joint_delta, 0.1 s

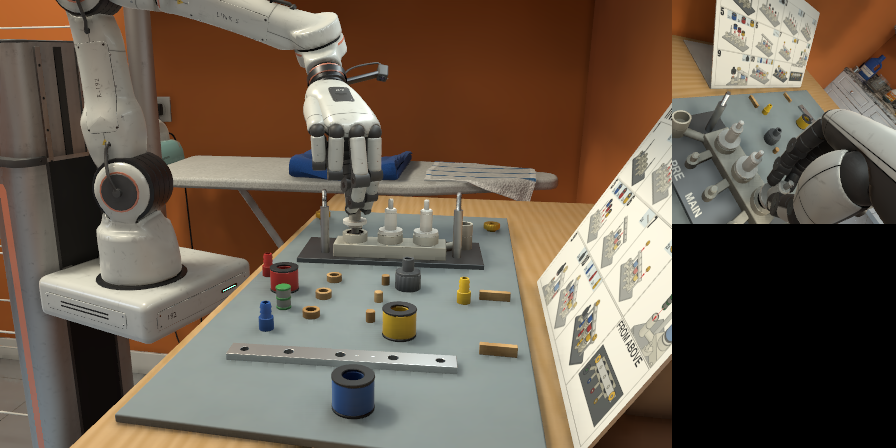R joints -23 -14 123 -63 72 64, 507 47 103, 3 -6 -100, 73 -68 6, 8, tips 21 51 177, 34 78 178, 9 83 178, -14 61 80, -31 59 72. Torso joints 368. Base. Camera 957 -792 320, -48 84 -26, 87 50 -1

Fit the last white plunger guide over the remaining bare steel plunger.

R500501506500494507492t501510497i499496499m499496498r500500500l501500501
